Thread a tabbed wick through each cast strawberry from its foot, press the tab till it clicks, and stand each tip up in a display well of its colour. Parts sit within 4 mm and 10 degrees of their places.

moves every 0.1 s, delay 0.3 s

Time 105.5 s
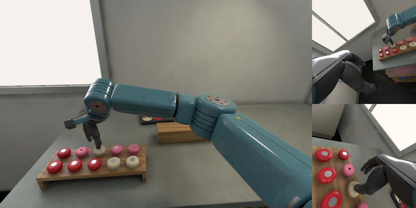C524 R446584353502600498435502576045t516517624i524577625m507577625e534545330 L435523271500600500557500418066t515493624i521413626m504413625e398499203 E466524

R541479516e537492504
R548490516
R551497516
R551500517
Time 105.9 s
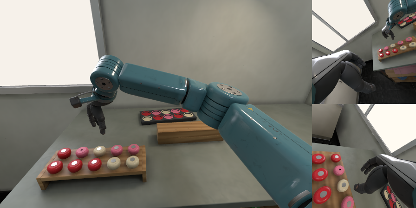C524 R453569356500600500435500576045t516517625i524577625m507577625e540538331 L435523271500600500557500418066t515493624i521413626m504413625e398499203 E466524

R551500518
R551499517
R551500517
R550500517e538502489
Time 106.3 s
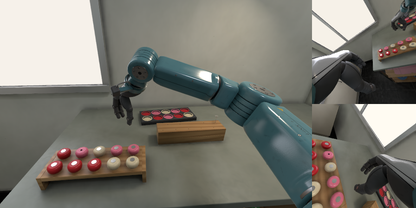C524 R477566364500600500435500576045t515517624i524577625m507577625e564540331 L435523271500600500557500418066t515493624i521413626m504413625e398499203 E466524

R550500517
R551499517
R551500517
R551500517500499500500
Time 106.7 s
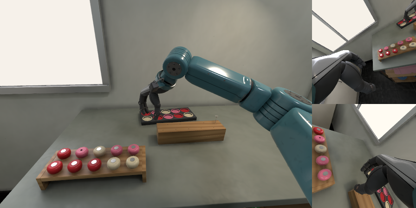C524 R496566371500600500435500576045t515517624i524577625m507577625e577541328 L435523271500600500557500418066t515493624i521413626m504413625e398499203 E466524

R551499518
R551500517
R550500517
R550499517
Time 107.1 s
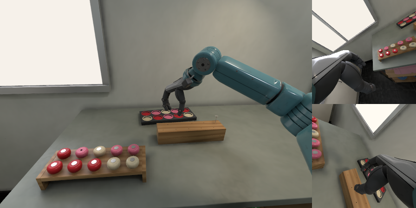C524 R518565379499600500434499576045t515517624i524577625m507577625e590543323 L435523271500600500557500418066t515493624i521413626m504413625e398499203 E466524

R551499517
R551501517
R549503516
R544506515500500499500
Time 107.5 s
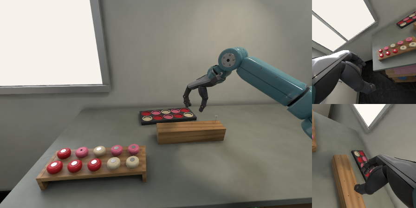C524 R540565386499600500434499575045t515517624i524577625m507577625e598544317 L435523271500600500557500418066t515493624i521413626m504413625e398499203 E466524

R532510511
R519513507
R509509503
R503503501
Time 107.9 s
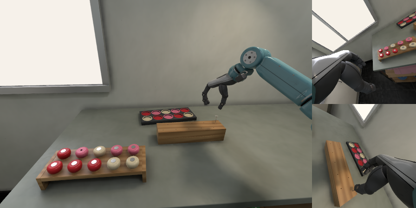C524 R561566394500600500434500575045t515517624i524577625m507577625e601545315 L435523271500600500557500418066t515493624i521413626m504413625e398499203 E466524

hold
hold
R499509500t500506500i500495500m500495500
R500518500t500511500i500489500m500489500
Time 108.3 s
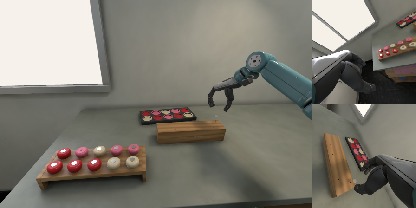C524 R567569396500600500434500575045t515517624i524577625m507577625e602545315 L435523271500600500557500418066t515493624i521413626m504413625e398499203 E466524

R500524500t500512500i500488500m500488500
R500526500t500511500i500488500m500488500
R500523500t500510500i500490500m500490500
R500517501t500501500i500499500m500499500
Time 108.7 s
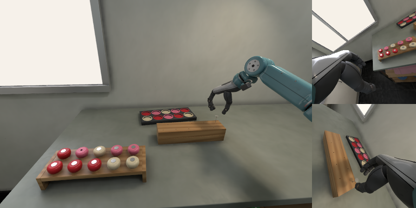C524 R567576396500600500434500575027t515526624i524568625m507568625e603547313 L435523271500600500557500418066t515493624i521413626m504413625e398499203 E466524

R500510501t500499500i500498500m500498500
R500505500t500503500i500498500m500498500
Rt500503499
Rt500502500
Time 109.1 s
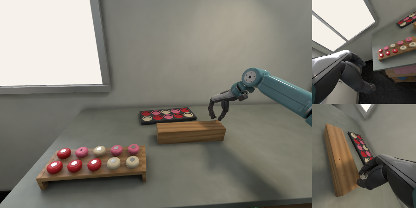C524 R567583396500600500434500575014t515532624i524561625m507561625e604548312 L435523271500600500557500418066t515493624i521413626m504413625e398499203 E466524

Rt500502499i499498499
Rt500502500m500499500
Rt500499500
Rt500501500m500499499
hold
R500494500
R500486500
R499476500
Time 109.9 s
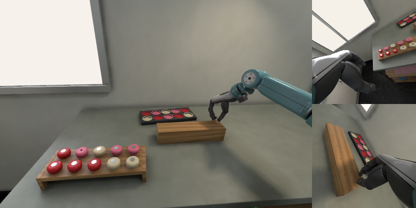C524 R567584396500600500434500575007t515535624i523557625m507557625e605548312 L435523271500600500557500418066t515493624i521413626m504413625e398499203 E466524

R500469500
R500466500
R498466499
R487468495
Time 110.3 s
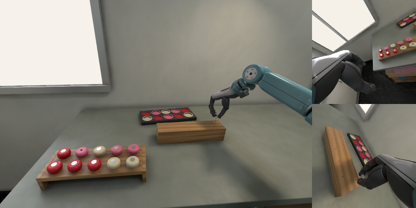C524 R566578396500600500434500575006t515536624i523557625m507557624e604547313 L435523271500600500557500418066t515493624i521413626m504413625e398499203 E466524

R473472490
R460483486
R451495483
R448500481
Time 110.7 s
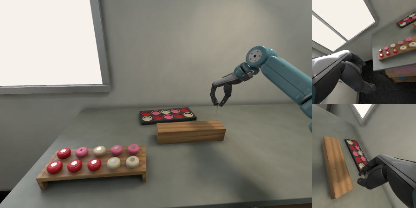C524 R564564395500600500434500575006t515536624i523557625m507557624e600545316 L435523271500600500557500418066t515493624i521413626m504413625e398499203 E466524

R447500481e491497507
R447500481
R447500481
R447501480
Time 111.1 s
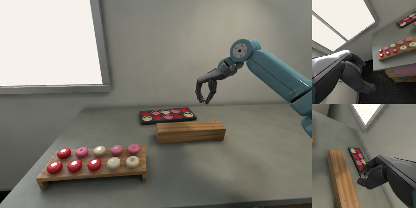C524 R542559386501600500434500575006t515536624i523557625m507557624e596544319 L435523271500600500557500418066t515493624i521413626m504413625e398499203 E466524

R448500480
R448500481
R447500481
R447500481500500501500
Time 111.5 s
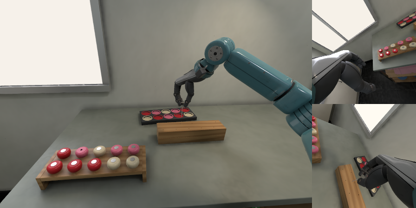C524 R522559378501600500434500575006t515536624i523557625m507557624e590543323 L436523271500600500557500418066t515493624i521413626m504413625e398498203 E466524

R448500481e465493511
R448500481
R447500481
R447501481
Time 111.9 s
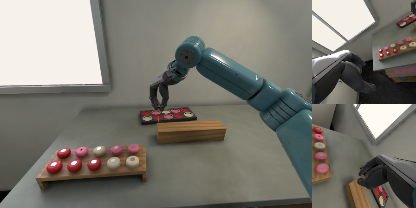C524 R499559370500600500434500575006t515536624i523557625m507557624e576542329 L436523271500600500557500418066t515493624i521413626m504413625e398498203 E466524

R448500481
R448499481e454491500
R448499481e453491497
R448500481e452491493
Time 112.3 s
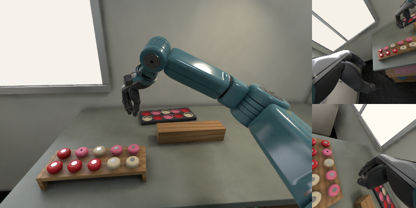C524 R476560361500600500434500575006t515536624i523557625m507557624e559540332 L435523271500600500557500418066t515493624i521413626m504413625e398499203 E466524

R448502481
R452509482
R460519485
R475523492
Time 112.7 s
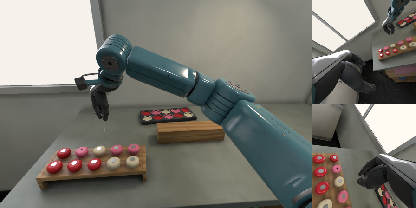C524 R454559353500600500434500575006t515536624i523557625m507557624e538536330 L435523271500600500557500418066t515493624i521413626m504413625e398498203 E466524

R489522496500501500500
R498514499
R500505500
R500501500
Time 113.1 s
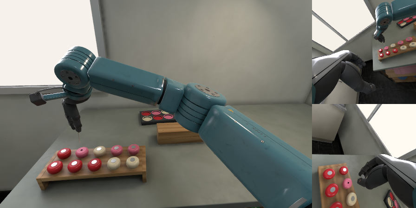C524 R436567346500600500435500576006t515536624i523557625m507557624e523539326 L435523271500600500557500418066t515493624i521413626m504413625e398499203 E466524

hold
hold
R502500501
R504501502
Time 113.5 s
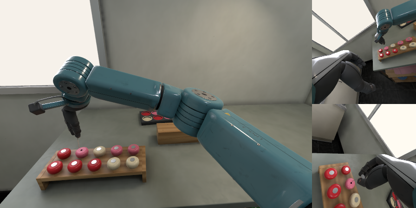C524 R436570346500600500435500576006t515536624i523557625m507557624e523540326 L435523271500600500557500418066t515493624i521413626m504413625e398499203 E466524

R503502501
R501503500
R500505500
R500509500
R500513500
